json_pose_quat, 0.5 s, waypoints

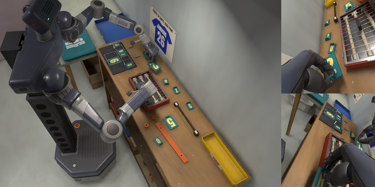R 468 -52 93, 0 0 -100, -17 99 0, 2, tips 15 37 124, 24 54 125, 7 54 126, -9 40 60, -21 40 54. L 571 243 92, 0 1 -100, -68 73 1, 2, tips 15 -36 124, 24 -53 125, 7 -54 125, -9 -40 60, -21 -39 54. Base. Camera 382 -890 1243, 6 60 -80, 99 -10 0
{"right": {"position": [0.468, -0.052, 0.093], "rotation": [0.002, 0.086, -0.996, -0.001], "gripper": 0.002, "thumb": [0.015, 0.037, 0.124], "index": [0.024, 0.054, 0.125], "middle": [0.007, 0.054, 0.126], "ring": [-0.009, 0.040, 0.060], "little": [-0.021, 0.040, 0.054]}, "left": {"position": [0.571, 0.243, 0.092], "rotation": [0.004, -0.366, 0.931, 0.005], "gripper": 0.002, "thumb": [0.015, -0.036, 0.124], "index": [0.024, -0.053, 0.125], "middle": [0.007, -0.054, 0.125], "ring": [-0.009, -0.040, 0.060], "little": [-0.021, -0.039, 0.054]}, "base": [0.000, 0.000, 0.000]}

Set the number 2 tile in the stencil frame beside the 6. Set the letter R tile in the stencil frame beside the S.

{"right": {"position": [0.518, -0.009, 0.121], "rotation": [0.000, -0.077, -0.997, -0.001], "gripper": 0.000, "thumb": [0.016, 0.050, 0.120], "index": [0.023, 0.047, 0.123], "middle": [0.006, 0.048, 0.123], "ring": [-0.010, 0.041, 0.057], "little": [-0.021, 0.041, 0.052]}, "left": {"position": [0.512, 0.211, 0.120], "rotation": [-0.002, -0.512, 0.859, 0.000], "gripper": 0.000, "thumb": [0.016, -0.048, 0.120], "index": [0.022, -0.047, 0.123], "middle": [0.006, -0.047, 0.122], "ring": [-0.010, -0.040, 0.057], "little": [-0.021, -0.041, 0.052]}}
